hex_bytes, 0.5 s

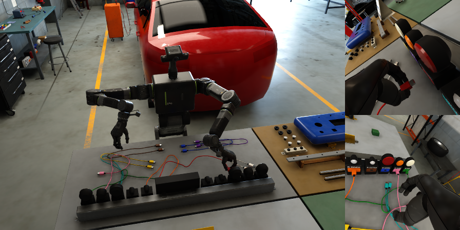R -316 974 1192, 11 99 -7, -51 0 -86, 44, tips 15 17 124, 24 76 125, 6 77 125, -10 40 66, -21 39 59. L 297 1129 1135, 4 99 -12, -99 2 -10, 12, tips 16 -32 124, 24 -60 125, 7 -58 125, -10 -43 56, -22 -42 51. Base. Camera 1191, -2 55 84, 100 3 0

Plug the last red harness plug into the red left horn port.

7FF7FC7FD80080080089D8008008008008008008008008008008008008008008008A17F88638087FE827FFB800800800800800800800800800800800800800800800800800800
